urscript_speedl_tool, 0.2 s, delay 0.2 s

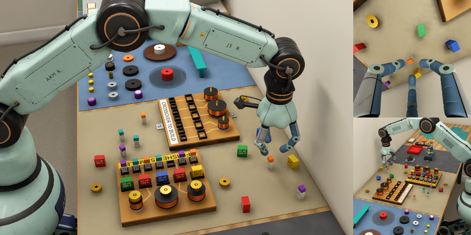R 204 734 782, -1 100 0, 75 1 66, 37, tips 0 -26 147, 23 13 146, -23 14 146. Base. Camera 809, -3 63 78, 100 5 0

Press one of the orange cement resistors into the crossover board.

speedl(in_tool([0.000, 0.000, 0.000, 0.00, 0.00, 0.00]), a=5)
rq_move(188)
set_thumb([0.000, 0.000, 0.000])
set_index([0.000, 0.000, 0.000])
set_middle([0.000, 0.000, 0.000])
set_base([0.000, 0.000, 0.00])
